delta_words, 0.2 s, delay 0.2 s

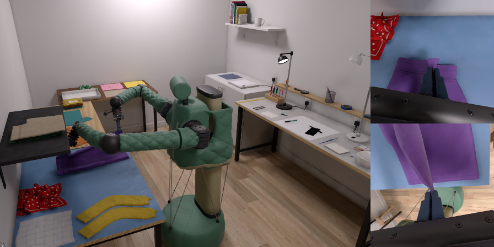R -494 918 2001, 13 90 -41, -37 43 82, 2. L -831 978 1747, -49 73 -47, -39 29 87, 4. Base. Camera 1065, 0 40 92, 100 0 0

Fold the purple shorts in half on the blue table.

R left 14 down 38 away 28 tipnear 3 tipright 1 close 2 L left 12 down 21 away 21 tipnear 4 tipright 1 close 4 B500500500
